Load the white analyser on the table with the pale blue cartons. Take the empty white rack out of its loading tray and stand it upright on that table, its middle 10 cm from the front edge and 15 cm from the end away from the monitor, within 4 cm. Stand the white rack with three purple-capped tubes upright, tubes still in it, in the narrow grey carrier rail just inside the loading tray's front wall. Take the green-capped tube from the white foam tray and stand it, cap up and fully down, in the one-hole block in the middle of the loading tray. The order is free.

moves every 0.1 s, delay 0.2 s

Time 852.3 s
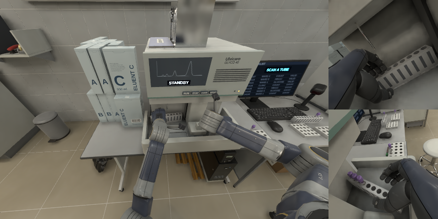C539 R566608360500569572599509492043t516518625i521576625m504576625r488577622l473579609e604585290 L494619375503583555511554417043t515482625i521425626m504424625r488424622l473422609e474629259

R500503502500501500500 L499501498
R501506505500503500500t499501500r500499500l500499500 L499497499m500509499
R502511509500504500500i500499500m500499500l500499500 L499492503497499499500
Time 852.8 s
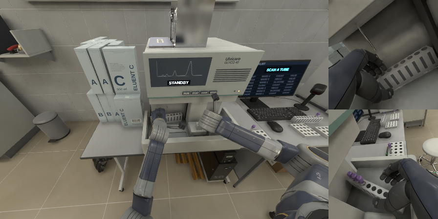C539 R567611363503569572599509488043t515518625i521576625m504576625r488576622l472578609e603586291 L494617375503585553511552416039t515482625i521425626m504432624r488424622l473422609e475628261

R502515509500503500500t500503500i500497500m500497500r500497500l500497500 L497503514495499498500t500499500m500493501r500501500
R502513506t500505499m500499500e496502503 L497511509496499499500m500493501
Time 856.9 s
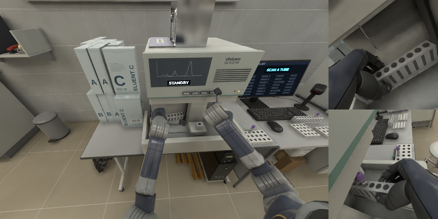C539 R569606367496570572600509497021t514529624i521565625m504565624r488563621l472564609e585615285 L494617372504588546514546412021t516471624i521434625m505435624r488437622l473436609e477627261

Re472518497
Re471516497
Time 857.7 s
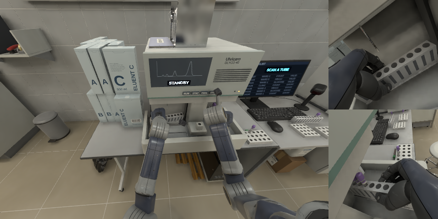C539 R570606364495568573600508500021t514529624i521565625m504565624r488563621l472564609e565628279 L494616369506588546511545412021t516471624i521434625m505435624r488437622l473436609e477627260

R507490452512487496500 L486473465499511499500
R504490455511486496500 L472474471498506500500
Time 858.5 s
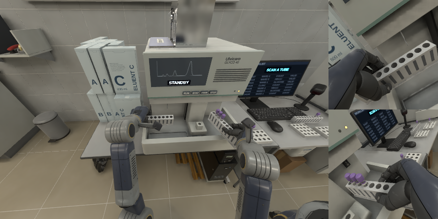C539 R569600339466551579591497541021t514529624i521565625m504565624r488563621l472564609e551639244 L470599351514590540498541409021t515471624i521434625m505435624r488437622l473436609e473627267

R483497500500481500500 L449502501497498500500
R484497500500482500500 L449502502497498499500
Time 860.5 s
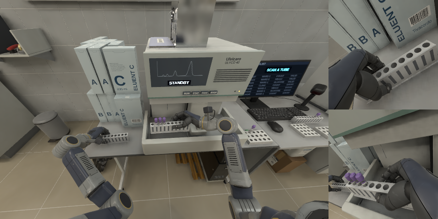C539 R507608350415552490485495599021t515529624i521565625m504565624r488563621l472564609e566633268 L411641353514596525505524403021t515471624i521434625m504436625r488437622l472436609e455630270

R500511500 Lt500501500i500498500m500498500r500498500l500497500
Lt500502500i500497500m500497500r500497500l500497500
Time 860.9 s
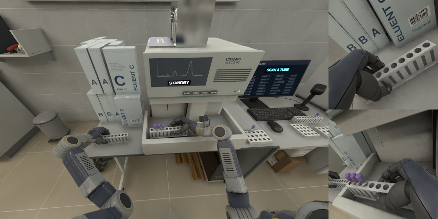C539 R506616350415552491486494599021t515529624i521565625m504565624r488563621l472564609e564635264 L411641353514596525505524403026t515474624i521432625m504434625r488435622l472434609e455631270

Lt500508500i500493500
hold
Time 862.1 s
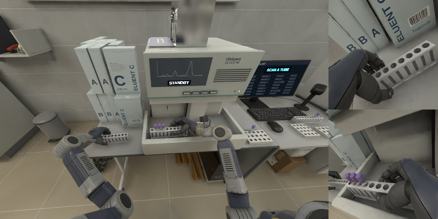C539 R506617350415551491488496599021t515529624i521565625m504565624r488563621l472564609e563635264 L411638353513596525505524403042t515482624i521424625m504425625r488424622l472422609e455630272

R500504499t500506499i500496499m500498500r500499500 L517473492507506501500
Rt500499500i500501500m500501500r500501500l500501500 L529480489511510502500i500499500l500499500
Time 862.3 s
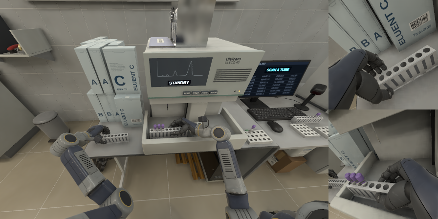C539 R506618350414551491489497599021t515529624i521565625m504565624r488563621l472564609e563636263 L411633353514596526504526403042t515482624i521424625m504425625r488424622l472422609e455629274

Rt500498500i500502500m500503500r500503500l500503500 L534481487513512501500l500499500
Rt500498500i500504500m500504500r500504500l500504500 L533479486513514499500t500501500m500499500r500499500l500499500e505507481
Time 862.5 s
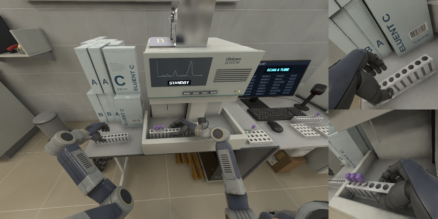C539 R506619350414551492488497599022t515528624i521565625m504565624r487563621l472564609e563636263 L416628351514594531499532405043t515482624i521424625m504424625r488423622l472422609e456631269

R500500499t500497500i500504500m500505500r500505500l500504500 L530478487512514498500l500499500e504504489
Rt500496500i500504500r500506500l498510500 L527477487511514498500t500502500i500499500m500499500r500499500l500499500
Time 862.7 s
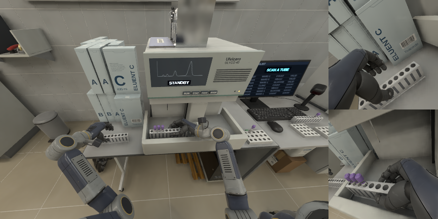C539 R506619350414551491488497599026t515526624i521567625m504567624r487566621l472566609e563636263 L425622348518589541487544411044t515483624i521423625m504424625r488423622l472421609e457633265

Rm500502501l499510500 L525475487510515498500r500499500l500499500
R500498499 L523474488510516497500i500498500m500499500r500499500l500499500
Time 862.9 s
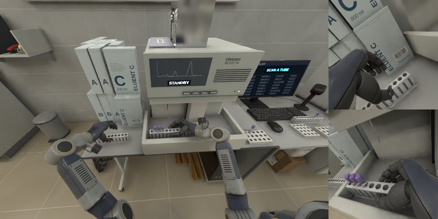C539 R506619350414551492489497599029t514525624i521570625m504569624r487568621l473567609e563636263 L430618347522586545481549415045t515483624i521423625m504423625r488423622l472421609e457634263

R501492499m500501501l501502500 L520474489509516497500l500499500
R505483500l501499500 L517475490508516498500t500501500m500499500r500499500l500499500
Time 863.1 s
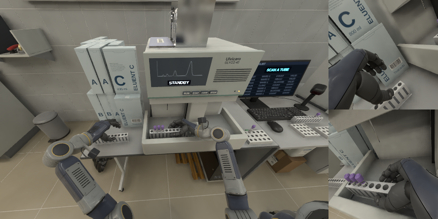C539 R506618350415551491489497599033t514523624i521571625m504571625r487572621l472576609e563636263 L437611343531581549470558424047t515484624i521422625m504423625r488422622l472420609e457633264

R512472500l501498500 L516476492508517498500
R518465500 L515477493508517497500t500501500m500499500r500499500l500499500
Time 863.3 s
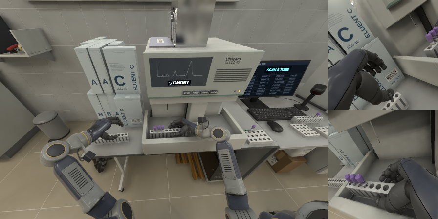C539 R507616350415551491488497599034t514522624i521571625m504571625r487572621l472576609e564635265 L441607342536578550464562430048t515484624i521422625m504422625r488422622l472420609e457632267

R518469500l500499500 L513478493507517498500e490493516
R514477500e514490513 L512481494506516499500e486494513
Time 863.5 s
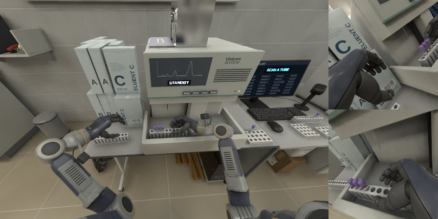C539 R511608351415551492489497599034t514522624i521571625m504571625r487572621l473574609e567633269 L445600340546574549455567442049t515485624i521421625m504422625r488421622l472419609e456630272

R507488499 L508486496504512499500e489496510
R502496499 L505490497503508499500e493497507
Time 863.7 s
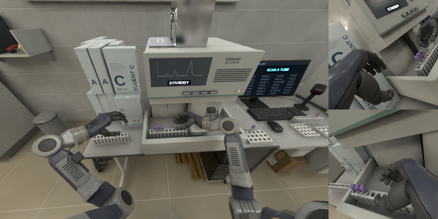C539 R514604351414551492489497599034t514522624i521571625m504571625r487572621l473574609e570631272 L448597339551572548450570449049t515485624i521421625m504421625r488421622l472419609e453629274

L502495498e496498504
hold
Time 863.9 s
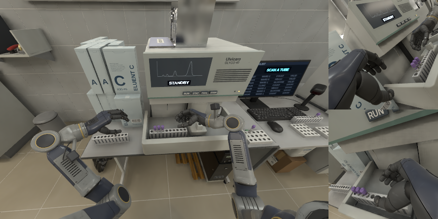C539 R515602351415551491489497599034t514522624i521571625m504571625r487572621l473574609e570630272 L449594338555570545446571455049t515485624i521421625m504421625r488421622l472419609e451628276

hold
hold
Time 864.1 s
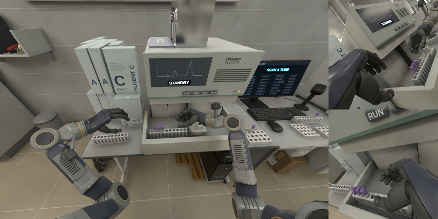C539 R515602351414551491489497599034t514522624i521571625m504571625r487572621l473574609e571630272 L450593338556570545445572457049t515485624i521421625m504421625r488421622l472419609e451628276

Rt501496501i500505501m501496498r500499500
Rt500486502i498516502m501483487r500489495l501494499
Rt500474501i496524501m502474469r502471475l504478490
Rt500472498i495528497m502477459r503469455l507465469
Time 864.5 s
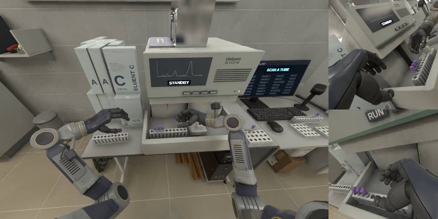C539 R515602351414551491489497599038t515518625i520577627m504566622r487569620l473573609e571630272 L450593338556570545445572457049t515485624i521421625m504421625r488421622l472419609e451628276

Rt500478497i496519496m502489467r502482457l505472459
Rm501498480r501496470l502488462
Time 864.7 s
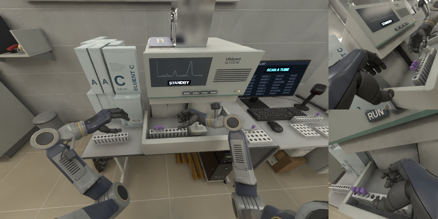C539 R515602351414551491489497599056t514499626i517595627m505546596r489544597l476551599e571630272 L450593338556570545446572457049t515485624i521421625m504421625r488421622l472419609e451628276

Rm500500491l500498481
Rm500500495
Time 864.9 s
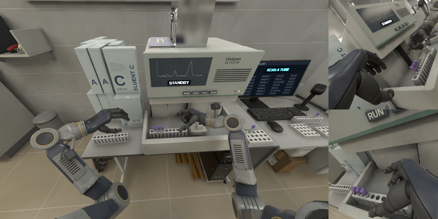C539 R515602351414551491489497599068t515490624i516604624m506543581r490540575l479538574e571630272 L450593338556570545446572457049t515485624i521421625m504421625r488421622l472419609e451628276

Ri500501500r500500498l501500498
R503499497501499499500t501501500i500500501r500500498
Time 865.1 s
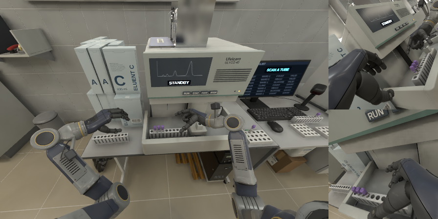C539 R515602351414551491489497599072t514488623i515605624m506544575r490540568l479538562e570630272 L450593338556570545446572457049t515485624i521421625m504421625r488421622l472419609e451628276

R509499494502499497500
R519499491504498494500t500503501i500496501l500500499
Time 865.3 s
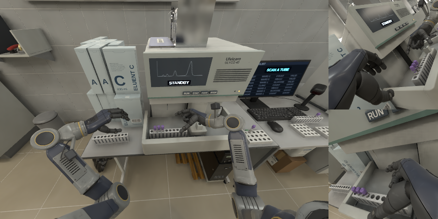C539 R515602351415551491488497599072t515488623i515606623m506544575r490540567l479538562e571630272 L450593338556570545446572457049t515485624i521421625m504421625r488421622l472419609e451628276

R532498488505496491500
R542497487505496489500t500504501i500496501l500500499
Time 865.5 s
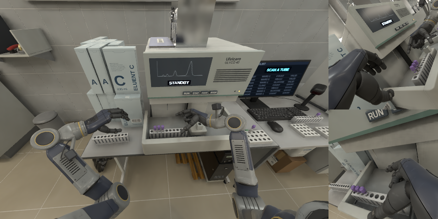C539 R518602349416554492487496599070t515489623i515605624m506544574r490540566l479539561e572630271 L450593338556570545446572457049t515485624i521421625m504421625r488421622l472419609e451628276

R547498490505497488500l500501499
R548498494504498488500t500504501i500495501
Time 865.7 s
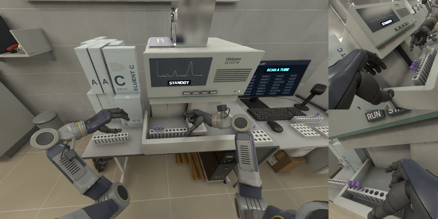C539 R526602347421561492484493598068t515490624i515602624m506544574r490540566l479538560e575629271 L450593338556570545446572457049t515485624i521421625m504421625r488421622l472419609e451628276

R549498498502499489500t500508502i500490502m500500498r500500499l500501499
R549498502502500489500t500502501i500497501m500500499r500501500e525484505
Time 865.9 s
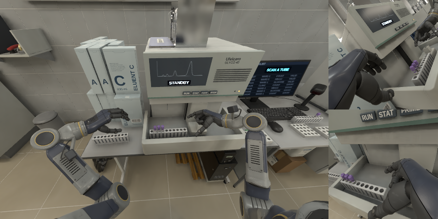C539 R537602345427568493481491598064t515493624i515600625m506543574r490540566l479539560e579627272 L450593338556570545446572457049t515485624i521421625m504421625r488421622l472419609e451628276

R549498504501500488500t500509501i500492501m500500499r500500499e526482504
R549498505500501488500t500498499i500501499m500500501r500500501
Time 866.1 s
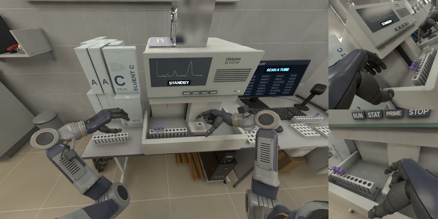C539 R548602345433574493480491598057t515497625i515595626m506544574r490540565l479539559e584624272 L450593338556570545446572457049t515485624i521421625m504421625r488421622l472419609e451628276

R548499507500501489500t500500499i500499499
R547500509500501489500t500498499i500500499
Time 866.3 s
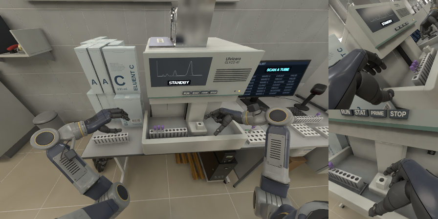C539 R559602347440580494480492598053t515500626i515592626m506544573r490540565l479540559e590620274 L450593338556570545446572457049t515485624i521421625m504421625r488421622l472419609e451628276

R547501511500502488500t500502499
R546501512500503488500t500503500i500497500
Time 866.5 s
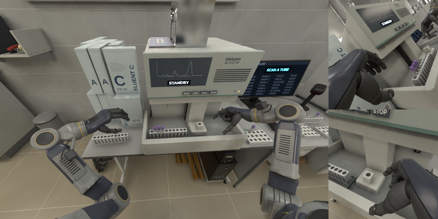C539 R570602349446584494480494598056t515498625i515593626m506544574r490540566l479540559e594616275 L450593338556570545446572457049t515485624i521421625m504421625r488421622l472419609e451628276

R546502513499503488500t500503500
R546503514499502488500t500504500i500497500e517477504
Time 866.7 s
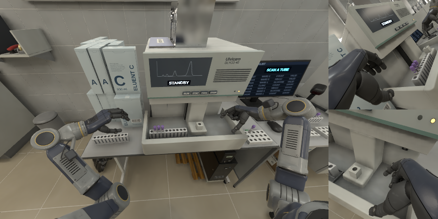C539 R581603352454589495481496598053t515499625i515592625m506544574r490540566l479540559e597611276 L450593338556570545446572457049t515485624i521421625m504421625r488421622l472419609e451628276

R545504515499502488500e516477504
R544505516499503488500t500504500i500496500
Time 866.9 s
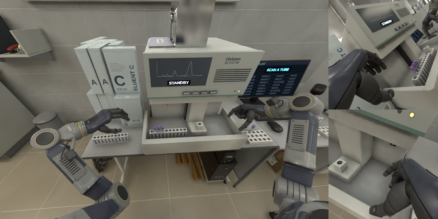C539 R592603355462592495483498598051t515501625i515590625m506544574r490540566l479540559e601606277 L450593338556570545446572457049t515485624i521421625m504421625r488421622l472419609e451628276

R544507517500503488500t500504500
R542509519500503487500t500504500i500495500
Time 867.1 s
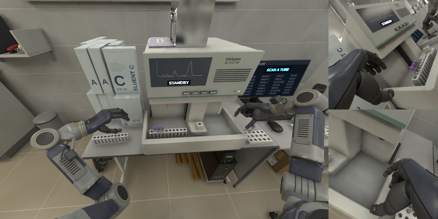C539 R602604358470595495484501599048t515504625i515589625m506544574r490540566l479540559e604601279 L450593338556570545446572457049t515485624i521421625m504421625r488421622l472419609e451628276

R541511520500503486500t500504500
R539514521500503486500t500503500i500495500
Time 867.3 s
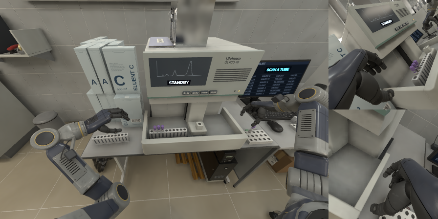C539 R613606363478597495486502599044t515506625i515586625m506544574r490540566l479540559e606596281 L450593338556570545446572457049t515485624i521421625m504421625r488421622l472419609e451628276

R537517522500503486500t500503500
R534521523501503485500t500503500i500495500
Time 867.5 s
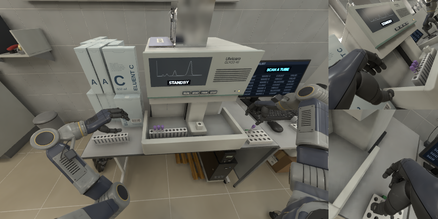C539 R622609367488599494489504599041t515508625i515584625m506544574r490540566l479540559e606592283 L450593338556570545446572457049t515485624i521421625m504421625r488421622l472419609e451628276

R529526524502502485500t500503500
R521531524503502485500t500503500i500495500
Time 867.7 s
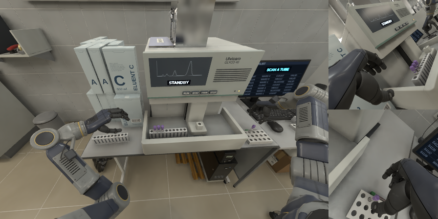C539 R633615373501600494492506600037t515510625i515580625m506544574r490540566l479540559e605589286 L450593338556570545446572457049t515485624i521421625m504421625r488421622l472419609e451628276

R513535522504502485500t500504500
R505534518505502488500t500504500i500496500e492514501
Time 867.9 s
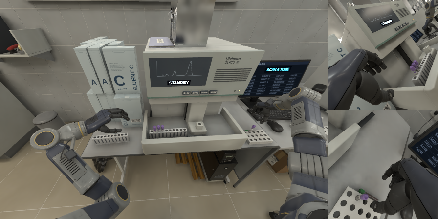C539 R638620378509599495493505600035t515511625i515578625m506544574r490540566l479540559e604588289 L450593338556570545446572457049t515485624i521421625m504421625r488421622l472419609e451628276

R500526512505501492500t500504500
R498515506503501495500t500504500
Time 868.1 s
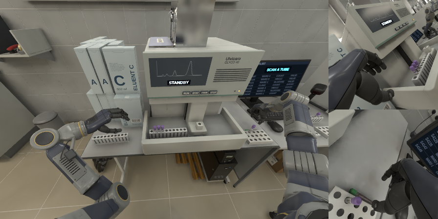C539 R641628382519598498495504600032t515513625i515576625m506544574r490540566l479540559e602591289 L450593338556570545446572456049t515485624i521421625m504421625r488421622l472419609e451628276

Rt500501500i500498500l500499500
R497500500501500499500t500508499i500492499m500500499r500500499l500500499
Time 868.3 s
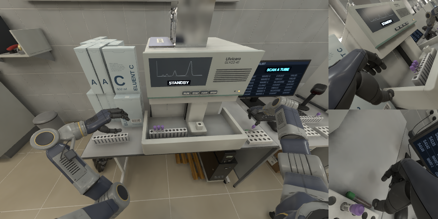C539 R642633385525597500496501600028t515516625i515574625m506544574r490540566l479540559e601593289 L450593338556570545445572457049t515485624i521421625m504421625r488421622l472419609e451628276

Rt500502500i500498500m499500500r499500500l500499500
Ri500502500m500500501r499500500
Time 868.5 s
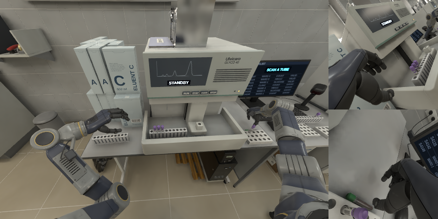C539 R641634385525597501496500600027t515517625i515573625m506544574r490540566l478539559e601594289 L450593338556570545446572457049t515485624i521421625m504421625r488421622l472419609e451628276

Rm500500501r500500501
hold
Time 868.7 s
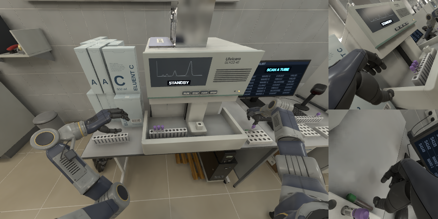C539 R641634385526597501496500600023t515520624i516571625m506543574r490540566l478539559e601594288 L450593338556570545446572457049t515485624i521421625m504421625r488421622l472419609e451628276

hold
R498498499
